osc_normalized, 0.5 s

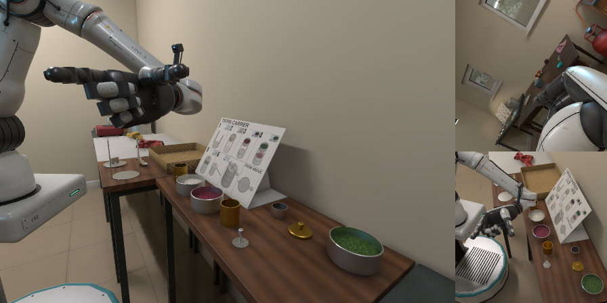R 526 -246 1172, 31 -94 9, -94 -32 -9, 97, tips 21 -16 175, 22 143 178, 9 62 106, -14 57 94, -30 55 85. Camera 668 -581 1145, 3 97 -24, 100 -3 3

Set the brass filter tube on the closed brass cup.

[0.001, 0.001, -0.292, 0.000, 0.000, 0.000, -0.42, 0.000, 0.000, 0.000, 0.000, 0.000, 0.000, 0.000, 0.000, 0.000, 0.000, 0.000, 0.000, 0.000, 0.000, 0.000]
